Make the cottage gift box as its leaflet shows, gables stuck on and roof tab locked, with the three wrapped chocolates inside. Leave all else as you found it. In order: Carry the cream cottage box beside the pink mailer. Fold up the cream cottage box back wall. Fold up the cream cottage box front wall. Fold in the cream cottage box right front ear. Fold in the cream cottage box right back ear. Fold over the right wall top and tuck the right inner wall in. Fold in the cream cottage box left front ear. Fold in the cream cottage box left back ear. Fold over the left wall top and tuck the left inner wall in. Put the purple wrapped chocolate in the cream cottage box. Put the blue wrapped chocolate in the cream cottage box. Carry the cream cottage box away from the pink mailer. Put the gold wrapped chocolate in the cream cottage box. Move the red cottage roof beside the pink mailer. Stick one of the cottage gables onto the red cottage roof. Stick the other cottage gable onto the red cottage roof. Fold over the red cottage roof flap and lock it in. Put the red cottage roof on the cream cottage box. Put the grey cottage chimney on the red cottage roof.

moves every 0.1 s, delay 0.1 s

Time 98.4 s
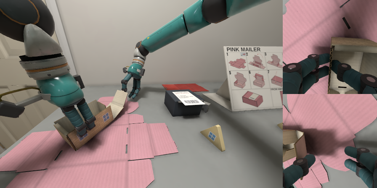C526 R487551357472585456547553571047t500468645i512532647m488532646e558471343 L463549304505600507416500554000t500508644i512494645m488494645e414481238 E455525

R493492489508500495500t500499500 L502509503494500504500
R490488485508500495500
R487485480507500495500 L500507501
R485483477507500495500t500498500
R484484476508500495500e488479498
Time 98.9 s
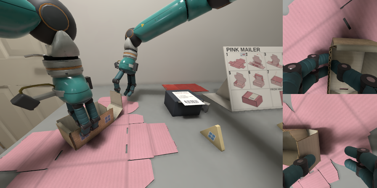C526 R482544349480593469551537578047t500468645i512532647m488532646e557462343 L464550304500600500416500554000t500508644i512494645m488494645e421480244 E455525

R482488474508500495500e483480497 Lt500482491m500515493
R481493472507500495500
R481499471507500495500
R482506472507500495500t500500501
R485511477507500496500t500501500
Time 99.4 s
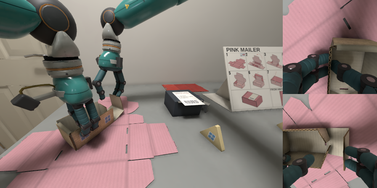C526 R472541334490598483553520582049t500466645i512532647m488532646e548454341 L464550304500600500416500554000t500508644i512494645m488494645e421480244 E455525

R489515485506500497500
R494517492504500497500
R497516497503500497500
R499510500
R500504501501500500500
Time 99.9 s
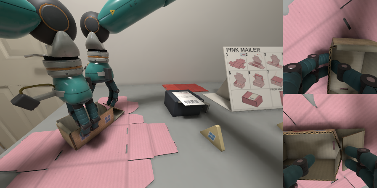C526 R468548328496600492554509584048t500467645i512532647m488532646e536455340 L464550304500600500416500554000t500508644i512494645m488494645e421480244 E455525

hold
hold
hold
R499496501t500501500i500499500
R500491501t500506499i500495499m500496499
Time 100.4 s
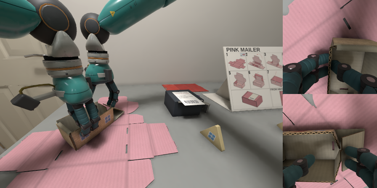C526 R468548328496600493554508584048t500467645i512532647m488532646e536455340 L464550304500600500416500554000t500508644i512494645m488494645e421480244 E455525

R500486502
R501484503t500505499i500495499m500495499e504489499
R502482505t500504500i500496500m500496500
R504482508499500500500t500503500i500496500m500496500
R506485512497500501500t500497501i500501501m500501501
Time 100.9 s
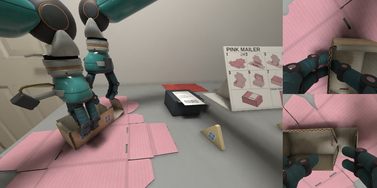C526 R469539330495600493554509584036t500474644i512527646m488527646e538450340 L464550304500600500416500554000t500508644i512494645m488494645e421480244 E455525

R509490517496500502500t500496501
R512495522495500503500m500502501
R514499526494500504500i500501500
R515502527493500504500
R515502527493500504500
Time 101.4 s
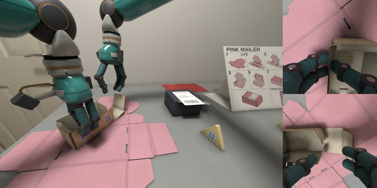C526 R475535340490598484554519582040t500471645i512528647m488528647e549451341 L464550304500600500416500554000t500508644i512494645m488494645e421480244 E455525

R516502528493500504500
R515501526494500504500
R509501516496500503500
R502501506
hold
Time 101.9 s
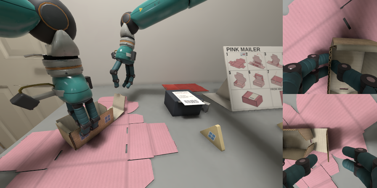C526 R482536351483595474552531580040t500471645i512528647m488528647e557456342 L464550304500600500416500554000t500508644i512494645m488494645e421480244 E455525

hold
R497506497502499498500t500504500i500496500m500496500e493497500
R494512494504498497500t500503499i500497499m500497499e489498500 Lm500516492
R494514494t500511497i500492498m500492498e490501500
R496514496502500499500t500502500i500498500m500498500e494503500
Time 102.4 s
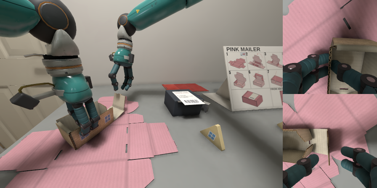C526 R480539349486596477551527582034t500474645i512525646m488525646e555455342 L464550304500600500416500554000t500508644i512494645m488494645e421480244 E455525

R497515497t500507498i500494499m500494499
R498516497500500500500t500498502i500501501m500501501 L499507501
R498515498t500503500i500498500m500498500
R498514498t500496502i500502501m500502501
R498509499
